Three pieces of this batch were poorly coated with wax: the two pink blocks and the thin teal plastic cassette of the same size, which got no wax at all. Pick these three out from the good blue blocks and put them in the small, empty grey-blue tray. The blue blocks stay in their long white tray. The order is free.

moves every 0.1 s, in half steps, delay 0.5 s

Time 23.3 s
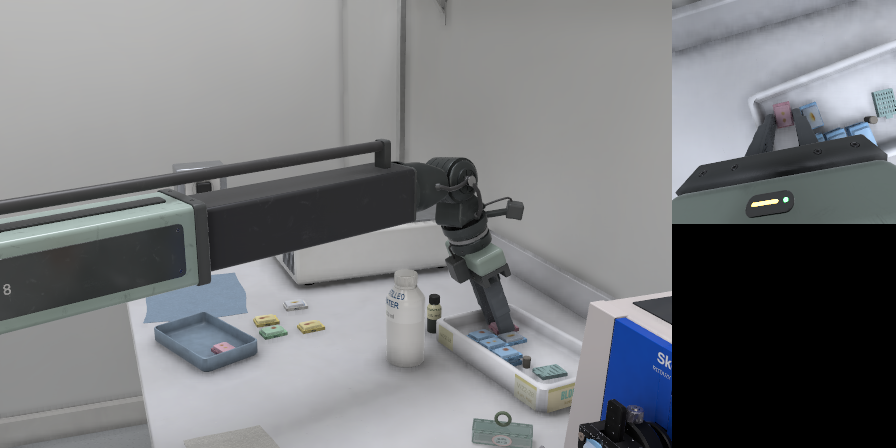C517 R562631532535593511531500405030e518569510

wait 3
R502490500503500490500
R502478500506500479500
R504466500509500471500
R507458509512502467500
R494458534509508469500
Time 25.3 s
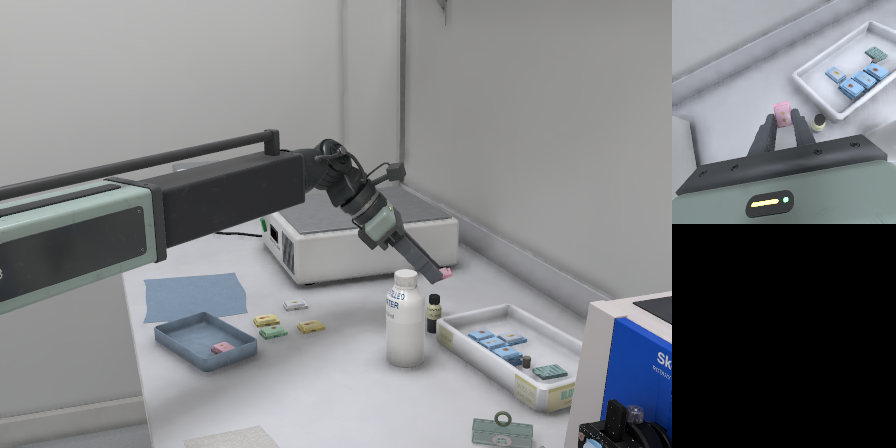C517 R535618555569573498497500400027e477569536

R389512480501528508500
R389510484501528508500
R387510486501528508500
R387510486501530506500
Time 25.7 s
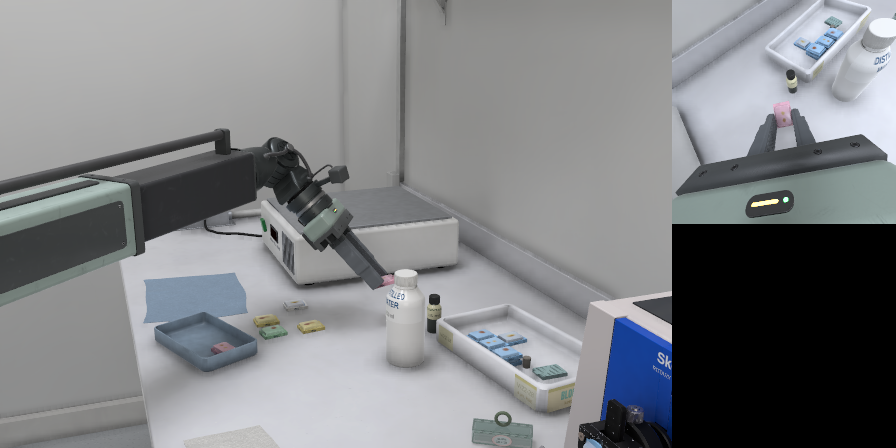C517 R511619551565575486479500402027e457569539

R387508484501530506500
R388508480501530506500
R390508476501530506500
R388510476503530506500
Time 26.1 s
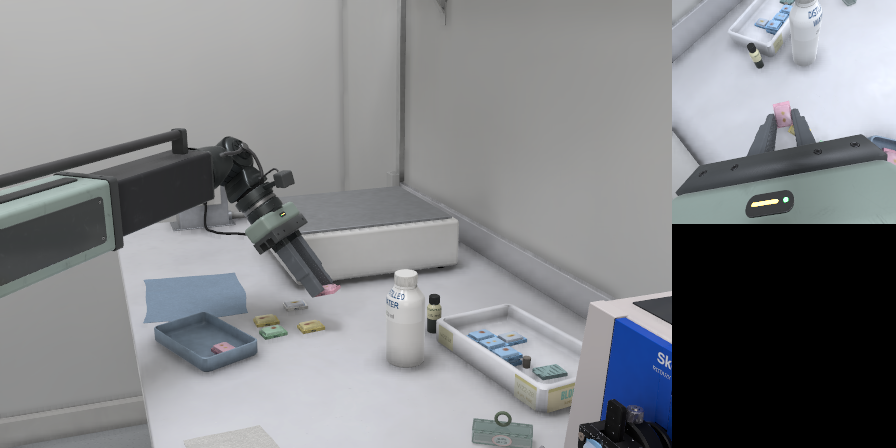C517 R487621548558578475459501409027e440569541

R390512476505530509500
R406514480507526511500
R427514484507520511500
R459510492
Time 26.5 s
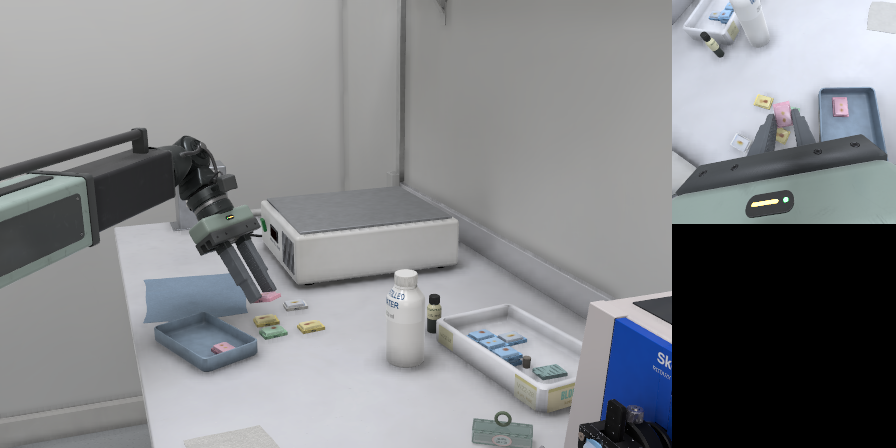C517 R463623544549580465440501420027e424569544

R486506499
hold
hold
hold
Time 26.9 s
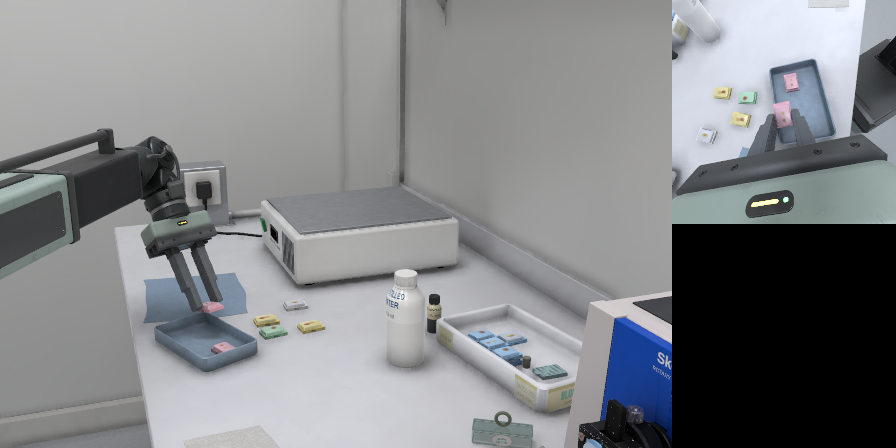C517 R441625540537584460426501433027e411569543

hold
hold
hold
hold
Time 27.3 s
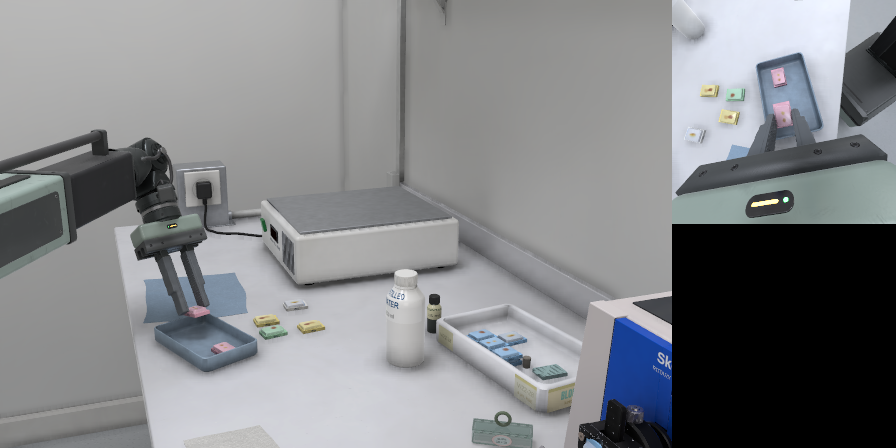C517 R437626539534585459424500435027e408569542

R500510498507500507500
R500522498515500514500
R500530498522500518500
R500532500526500521500
R500526500524500521500
R500518500518500516510
R500508500511500509506
hold
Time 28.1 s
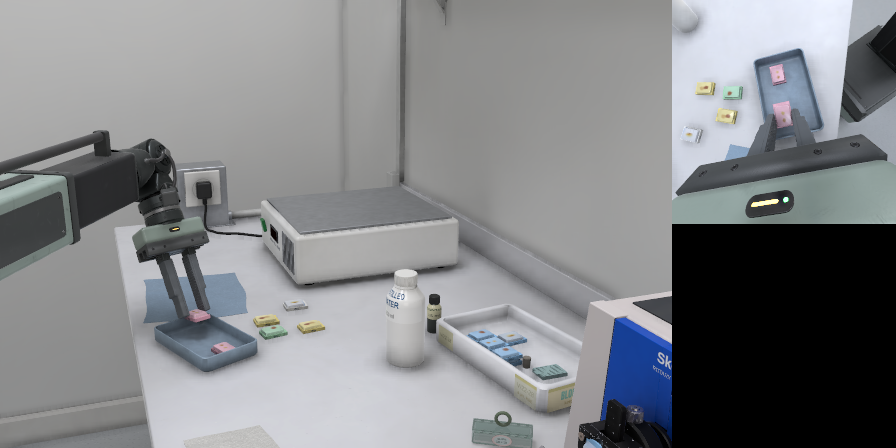C517 R438628539530588464424499435027e411569539

hold
hold
R500500500
hold
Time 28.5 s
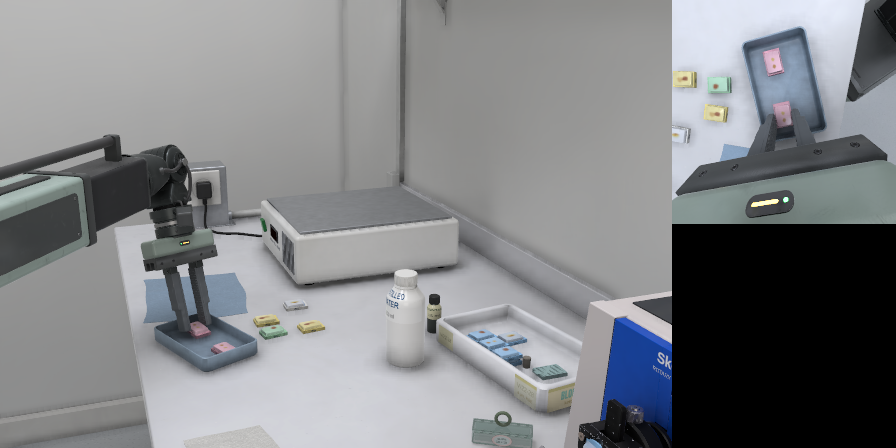C517 R438634539517596479424500435027e418569529

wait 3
R500494500493500493500
R500486500483500486500
R500476502478500482500
R502468498474498477500
R512464483474494477500
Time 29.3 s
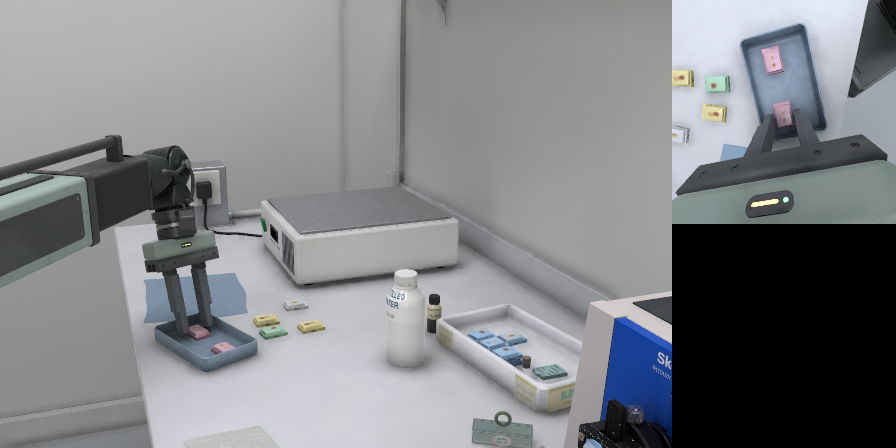C517 R438634539516597481424500435033e418569528

R526466465478490482506
R546476443487482489500
R562488428495476493500
R573496423498472498500
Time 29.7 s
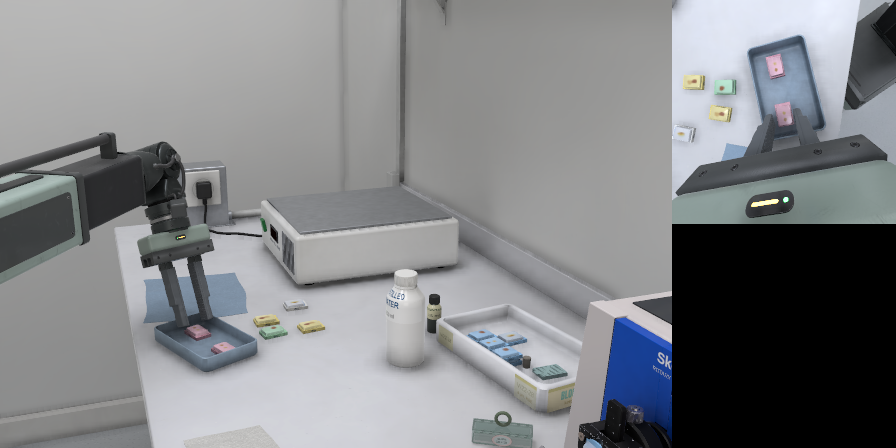C517 R438630539526592469424500435033e414569534

R578498428500472500500
R581498434500472500500
R587496441498472498500
R594494450498472496500
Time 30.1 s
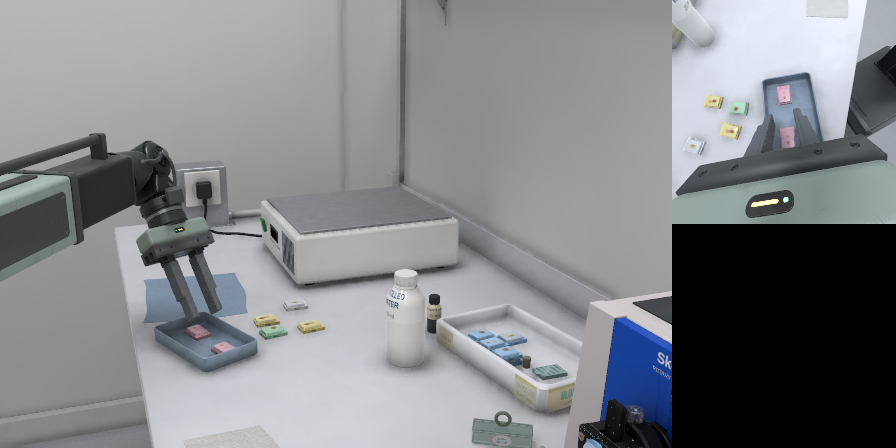C517 R445625530540583461431499427038e410569534

R597492456498470496500
R601490463499472494500
R602490467499472494500
R602490469499472494500
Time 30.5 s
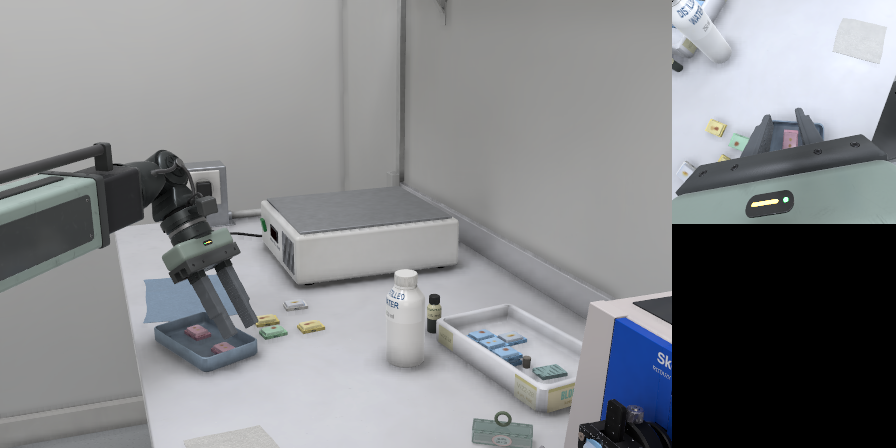C517 R462624514548583470448499415039e419569513

R602490467499474494500
R602490467501474494500
R602492469501474494500
R603492473500476496500
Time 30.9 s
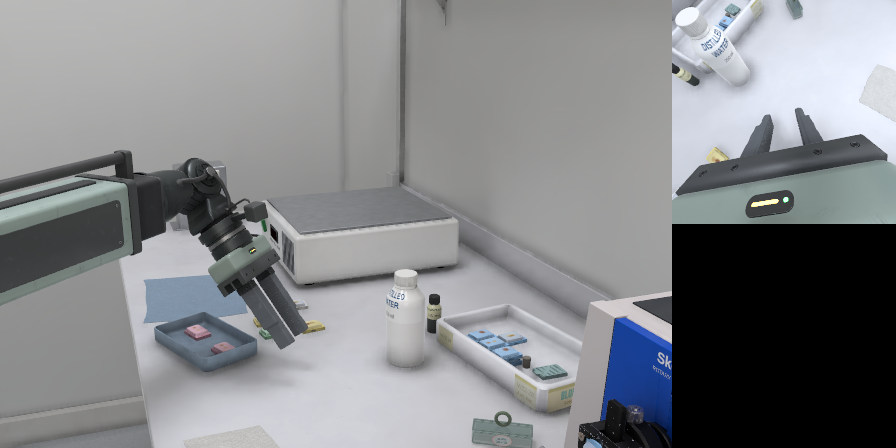C517 R483623504556581480467499406039e431569498

R605494479500476496500
R606494487502478496500
R605496493502480498500
R607498499500480498500
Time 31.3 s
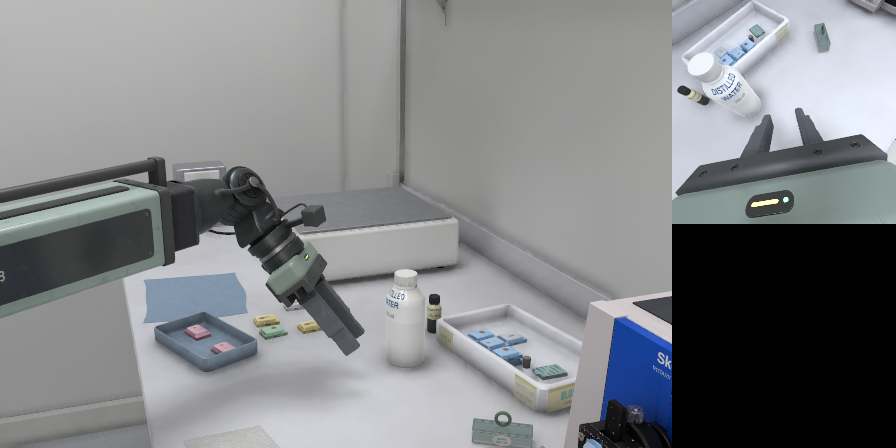C517 R505621497562578491486499401039e445569486

R608498504500480498500
R608500508502480500500
R606502509502482502500
R605504513500484504500
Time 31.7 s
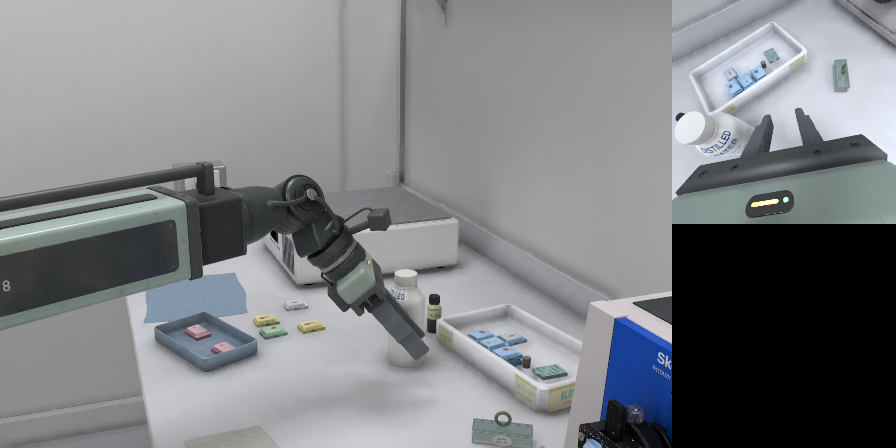C517 R528620492564577502503500400039e463569476

R603506515500484504500
R589506512499486506500
R568506507500490504500
R536502506500494502500
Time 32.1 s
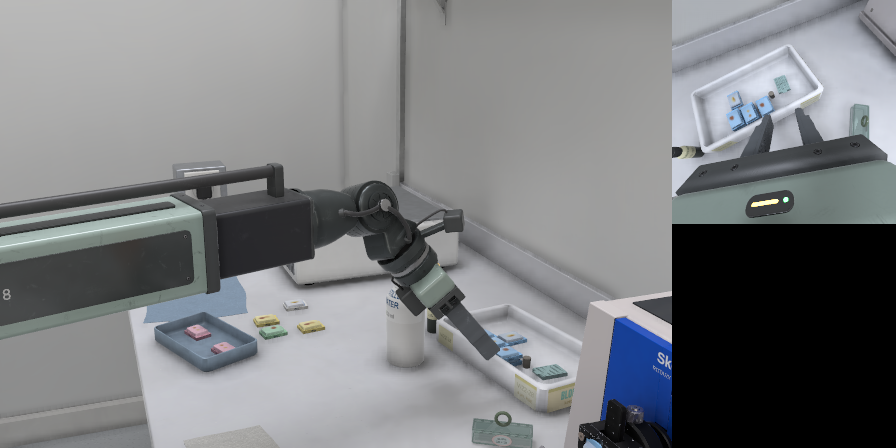C517 R551621492563577511518500402039e485569472

hold
R500498500
hold
R500502500
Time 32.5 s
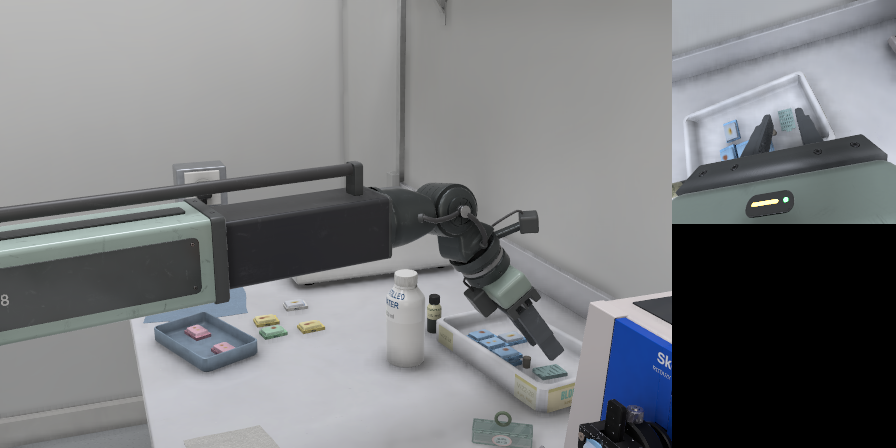C517 R571622494558580517528499404039e508569471

R500510500499500506500
R500520502496500516500
R500530502491500523500
R500532500491498527500
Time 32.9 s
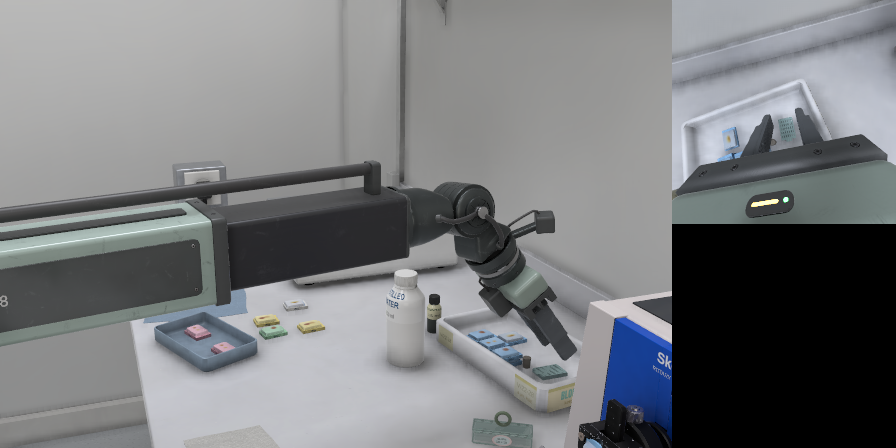C517 R574623495557580518530500405039e513569472

R500528500491498525500
R500522500494500521500
hold
hold
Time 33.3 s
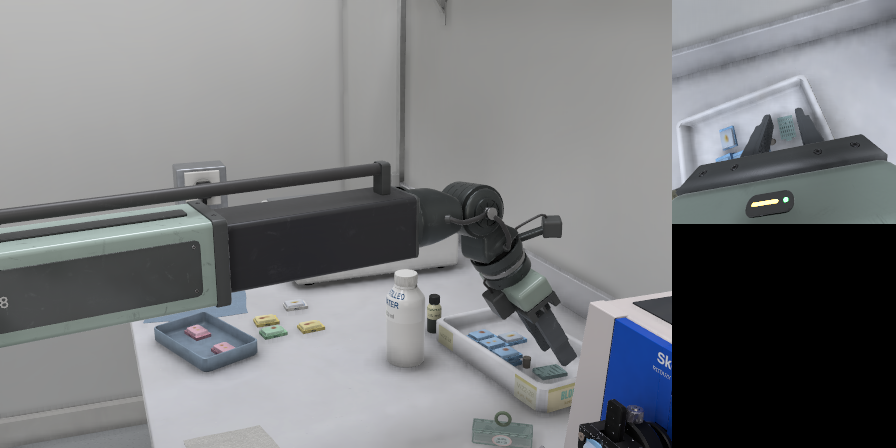C517 R574626495551584516530500405039e516569472

hold
R500500500500500500486
hold
hold
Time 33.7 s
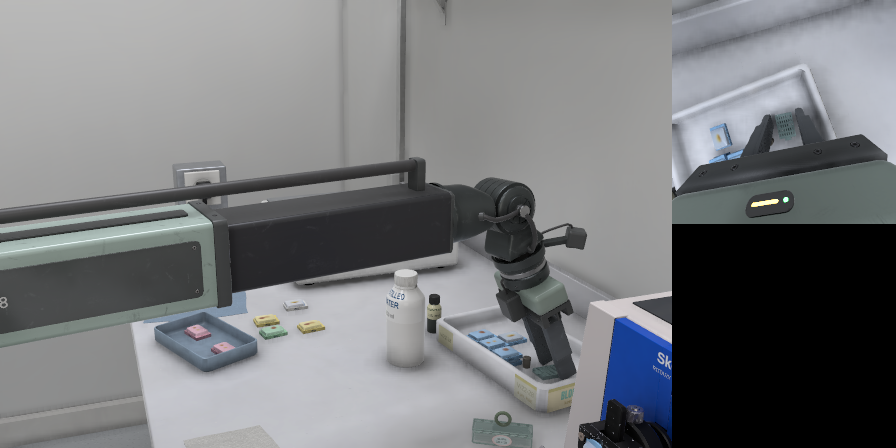C517 R574631495536593512531500405039e527569476

hold
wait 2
R500500500500500500497
hold
hold
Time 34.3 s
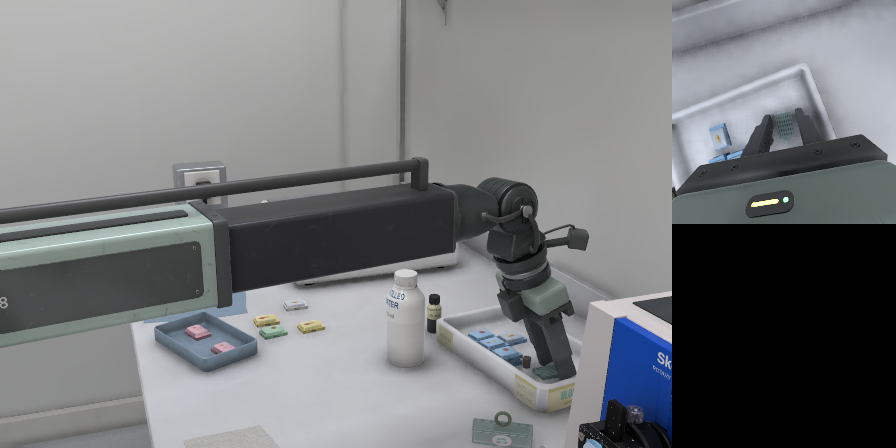C517 R574631495536593512531500405027e528569476

R500492500503500490500
R500480500506500481500
R498466500509500471500
R494458499512502467500
R462458496509504469500
R428462492507508475500
R406472492504512482500
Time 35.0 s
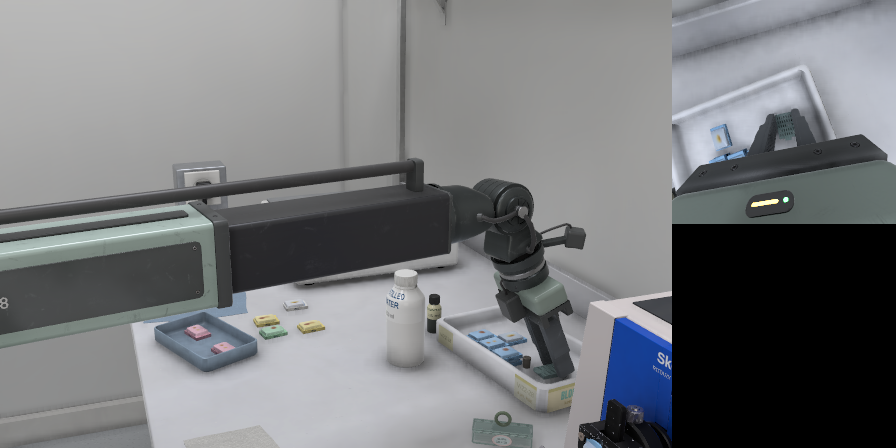C517 R574630495540591513531500405027e526569476

R398480493503514488500
R394486493503514492500
R392490494501514494500
R394494499500514496500
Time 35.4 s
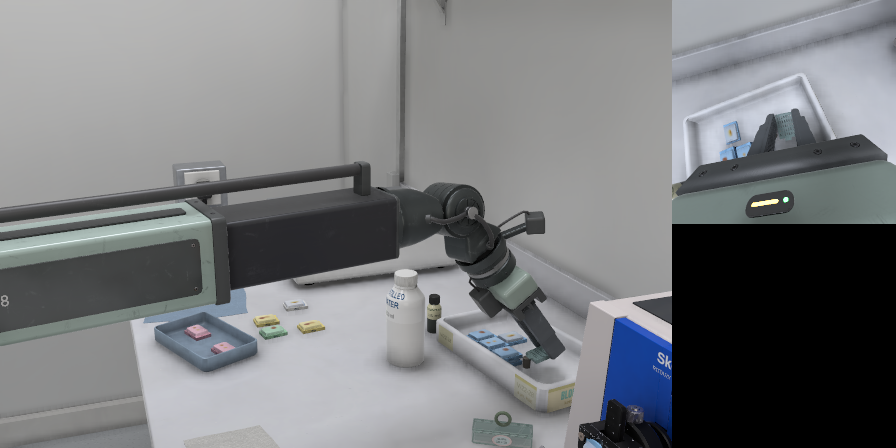C517 R569622494559579517529500404027e510569471

R393498505500514500500
R392504513500514502500
R393508521498516504500
R397510527497516506500
